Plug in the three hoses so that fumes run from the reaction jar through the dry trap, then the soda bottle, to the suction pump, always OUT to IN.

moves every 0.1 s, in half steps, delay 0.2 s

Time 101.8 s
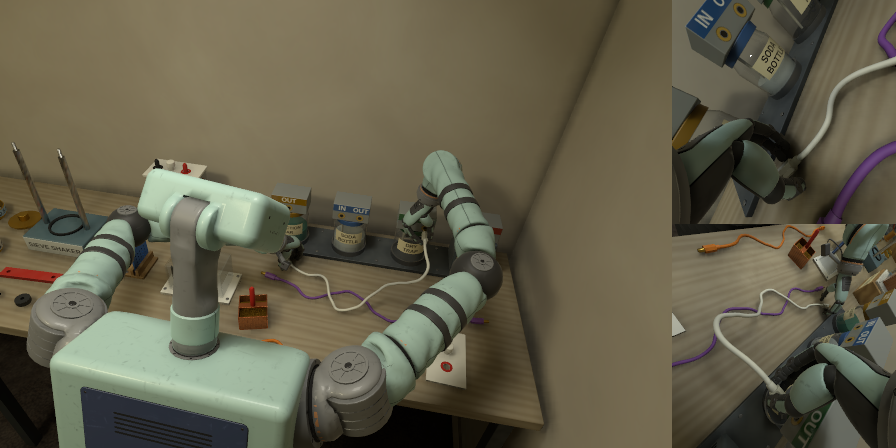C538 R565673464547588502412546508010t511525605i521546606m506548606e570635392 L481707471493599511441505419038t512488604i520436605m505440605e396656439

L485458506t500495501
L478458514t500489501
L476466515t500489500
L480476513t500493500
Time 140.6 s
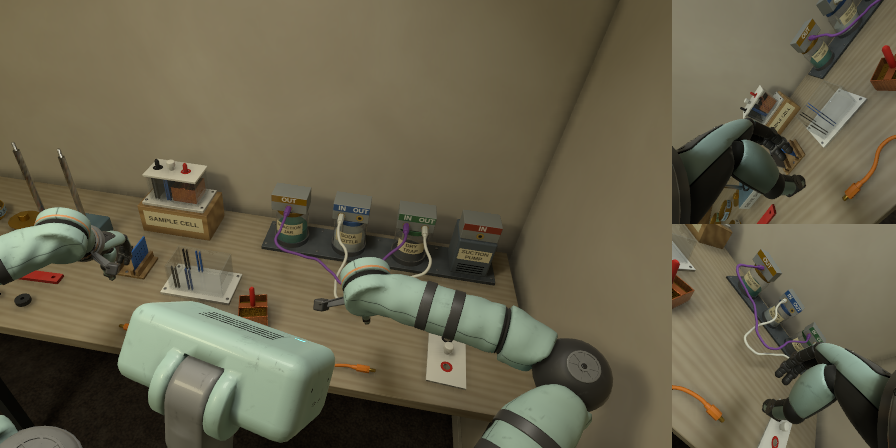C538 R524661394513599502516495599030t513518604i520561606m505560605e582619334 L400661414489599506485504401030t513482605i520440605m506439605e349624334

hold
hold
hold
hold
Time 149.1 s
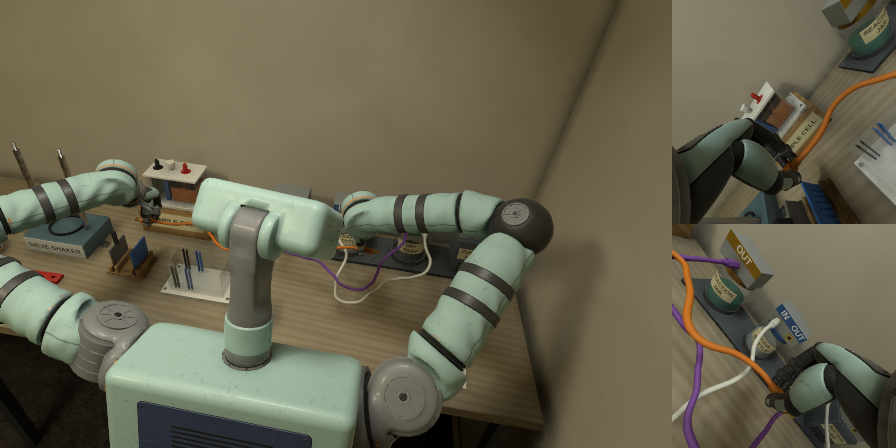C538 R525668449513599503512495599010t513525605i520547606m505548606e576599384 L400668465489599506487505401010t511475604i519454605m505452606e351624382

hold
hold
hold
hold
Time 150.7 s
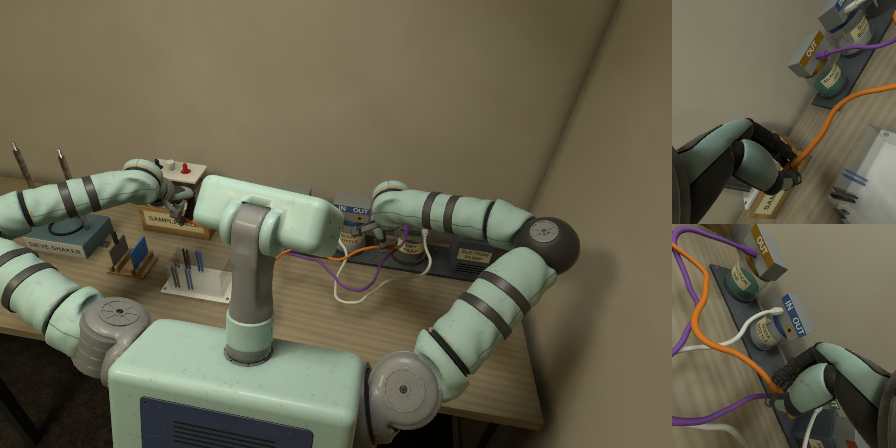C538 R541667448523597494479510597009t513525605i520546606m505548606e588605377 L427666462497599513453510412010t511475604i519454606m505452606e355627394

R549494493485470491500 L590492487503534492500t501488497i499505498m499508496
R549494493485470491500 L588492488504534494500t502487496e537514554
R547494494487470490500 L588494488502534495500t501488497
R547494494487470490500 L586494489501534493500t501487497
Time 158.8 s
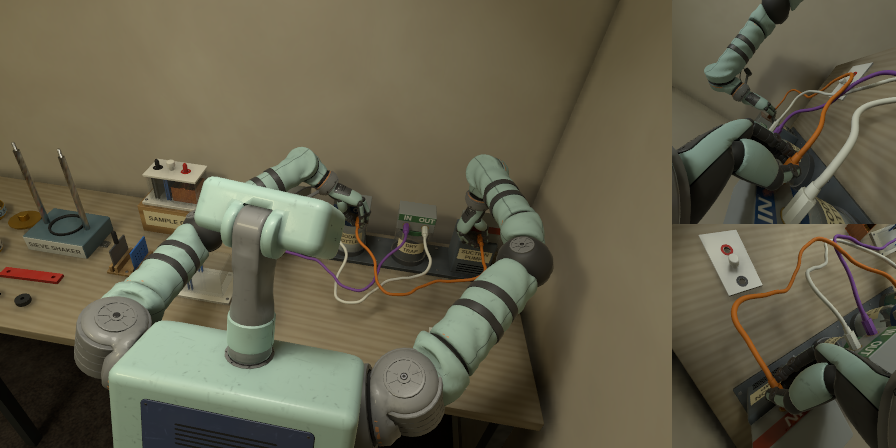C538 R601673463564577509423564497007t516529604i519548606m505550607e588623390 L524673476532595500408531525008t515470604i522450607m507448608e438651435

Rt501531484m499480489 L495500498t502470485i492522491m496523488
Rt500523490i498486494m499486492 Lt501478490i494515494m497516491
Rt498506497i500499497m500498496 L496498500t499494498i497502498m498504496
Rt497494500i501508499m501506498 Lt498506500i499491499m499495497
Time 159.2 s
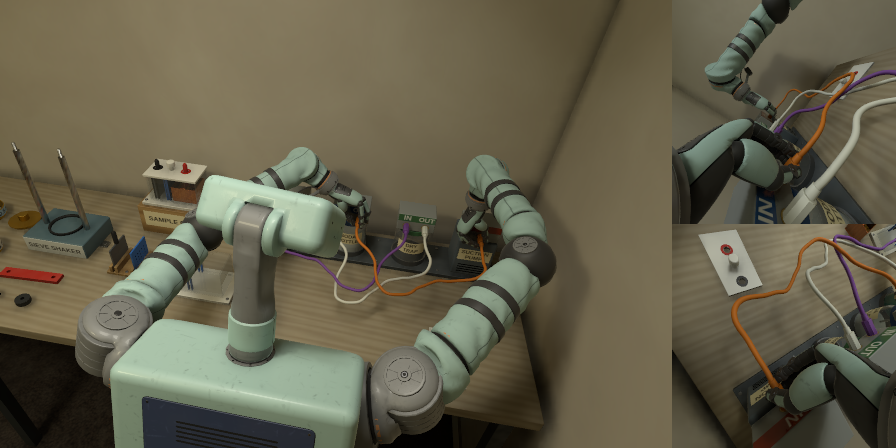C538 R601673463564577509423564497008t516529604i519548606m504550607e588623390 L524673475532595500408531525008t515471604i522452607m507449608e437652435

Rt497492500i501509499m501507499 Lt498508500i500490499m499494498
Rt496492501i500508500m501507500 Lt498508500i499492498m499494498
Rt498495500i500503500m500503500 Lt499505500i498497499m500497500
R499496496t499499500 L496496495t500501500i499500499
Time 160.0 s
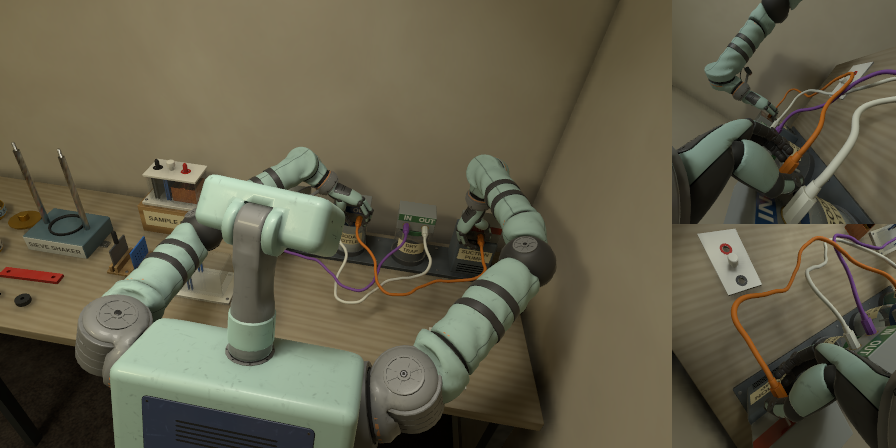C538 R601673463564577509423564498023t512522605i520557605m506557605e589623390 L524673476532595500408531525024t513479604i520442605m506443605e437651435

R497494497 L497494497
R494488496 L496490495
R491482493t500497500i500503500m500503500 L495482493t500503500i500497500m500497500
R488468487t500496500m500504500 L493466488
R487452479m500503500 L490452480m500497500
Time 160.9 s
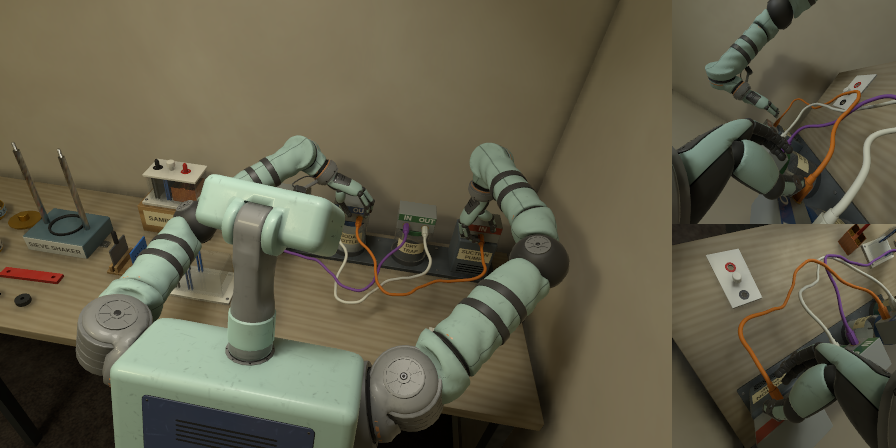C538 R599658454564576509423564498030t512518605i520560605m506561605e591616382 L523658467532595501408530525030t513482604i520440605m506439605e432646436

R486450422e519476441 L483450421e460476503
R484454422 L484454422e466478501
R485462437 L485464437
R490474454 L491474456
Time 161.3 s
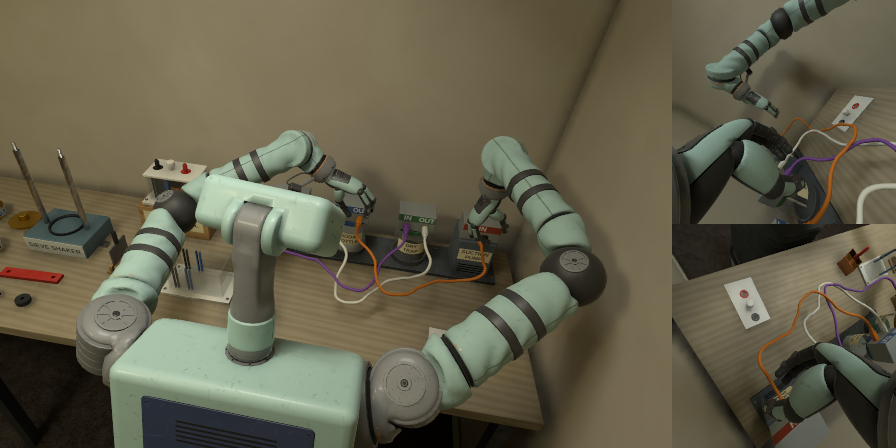C538 R597649439564576510424565498030t512518605i520560605m506561605e597611367 L521649452532595501408531525030t513482604i520440605m506439605e422641437

R495486476 L495486478
hold
L497498497
hold
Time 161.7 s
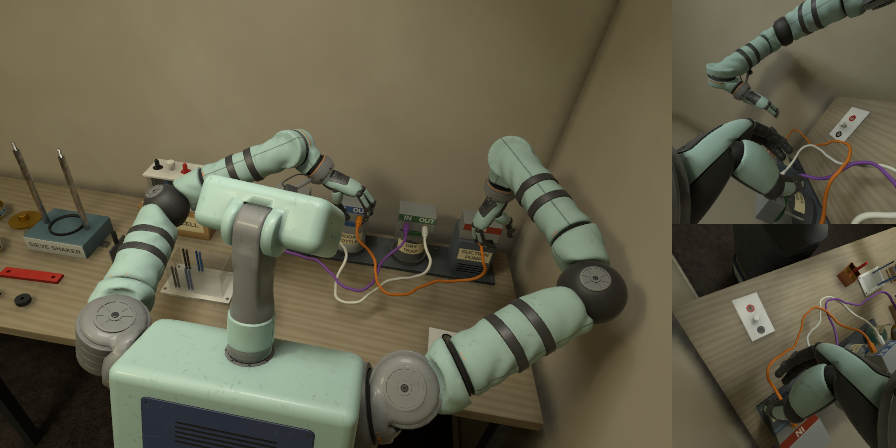C538 R596646433564576509423564498030t512518605i520560605m506561605e599611363 L520645446532595500408531525030t513482604i520440605m506439605e420639437

L497496497
hold
R497496497
R497494497
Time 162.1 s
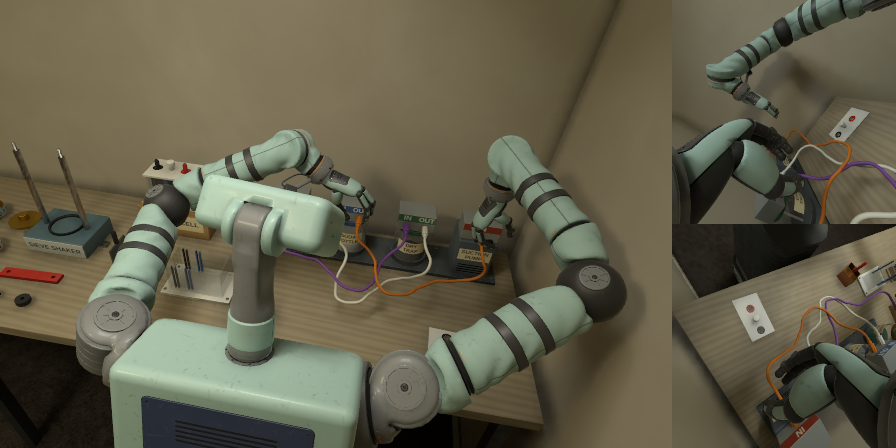C538 R596646433564576509423564498030t512518605i520560605m506561605e599611363 L520645446532595500408531525030t513482604i520440605m506439605e420639436

L498496496
hold
hold
hold
hold
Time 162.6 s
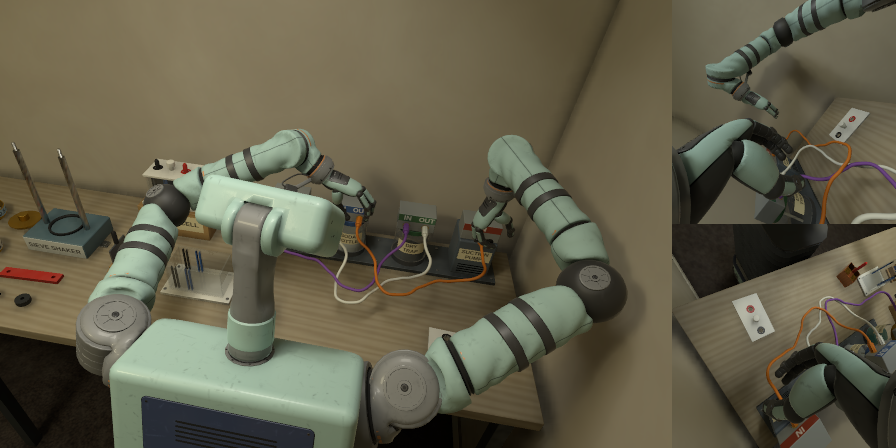C538 R596645433564576509423564498030t512518605i520560605m506561605e599611363 L520645446532595500408531525030t513482604i520440605m506439605e420638436

hold
hold
hold
hold
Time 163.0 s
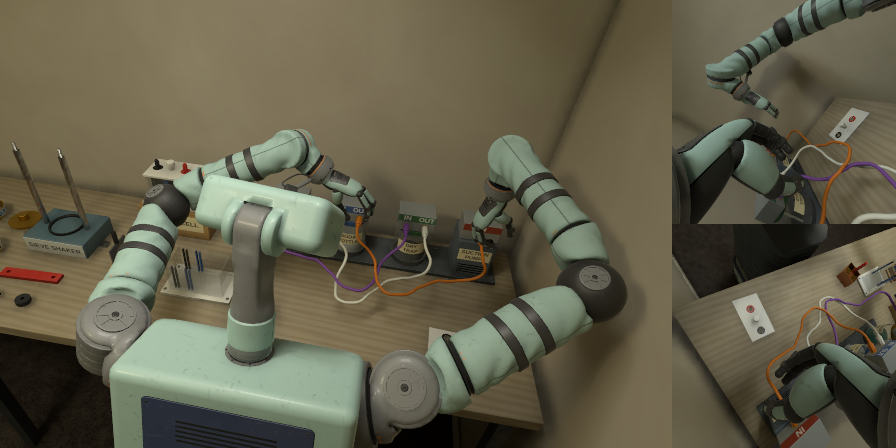C538 R596645433564576509423564498030t512518605i520560605m506561605e599611363 L520645446532595500408531525030t513482604i520440605m506439605e420638436

hold
hold
hold
hold
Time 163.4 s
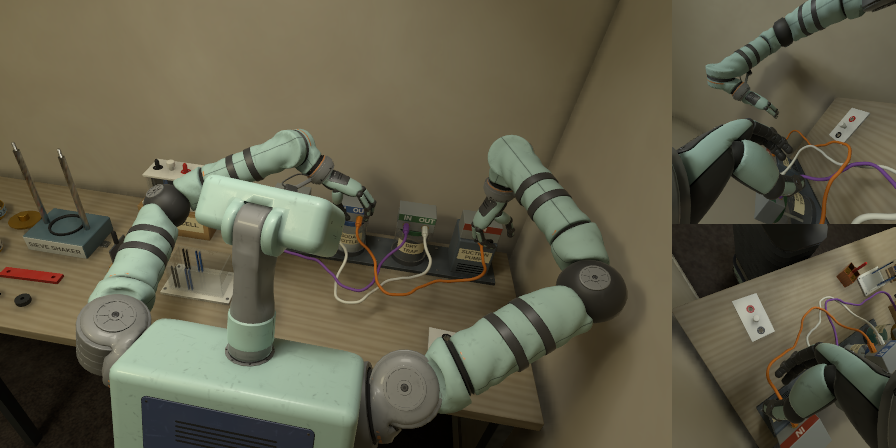C538 R596645433564576509423564498030t512518605i520560605m506561605e599611363 L520645446532595500408531525030t513482604i520440605m506439605e420638436

done
